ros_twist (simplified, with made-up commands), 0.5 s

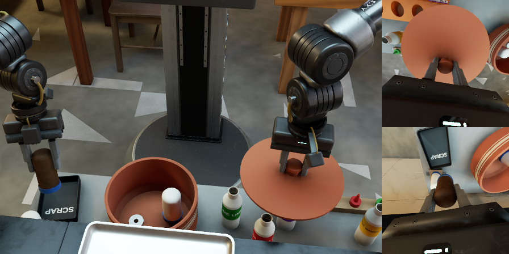R 564 -263 202, 31 9 -95, -25 97 0, 43. L 545 272 240, 0 0 -100, -11 -99 0, 33. Base. Camera 1115 124 963, -67 -8 -74, -11 99 0

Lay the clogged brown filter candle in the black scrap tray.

right_twist: {linear: {x: -0.041, y: -0.019, z: -0.112}, angular: {x: 0.17, y: -0.69, z: -0.07}}
right_gripper: {position: 0.034}
left_twist: {linear: {x: 0.000, y: 0.000, z: 0.000}, angular: {x: 0.00, y: 0.00, z: 0.00}}
left_gripper: {position: 0.000}
cmd_vel: {linear: {x: 0.000, y: 0.000}, angular: {z: 0.000}}
